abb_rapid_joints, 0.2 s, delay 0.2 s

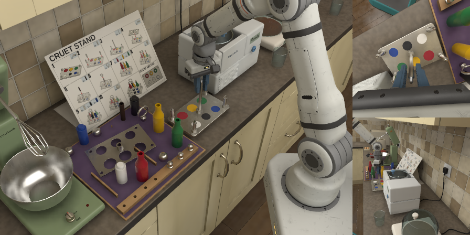R joints 52 26 111 0 44 -169, 364 -384 134, 0 1 -100, 88 47 0, 20. Torso joints 580. Base. Camera 449 650 1011, 0 -71 -70, -100 -1 1
MoveAbsJ [51.6,26.0,110.6,0.0,43.8,-169.4], vmax, fine, tool0;
g_MoveTo 20.2;
Set_torso [580.0];
Set_base [0.0,0.0,0.0];

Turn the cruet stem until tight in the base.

MoveAbsJ [51.6,25.9,110.6,0.0,43.9,-166.3], vmax, fine, tool0;
g_MoveTo 0.2;
Set_base [0.1,0.0,0.0];
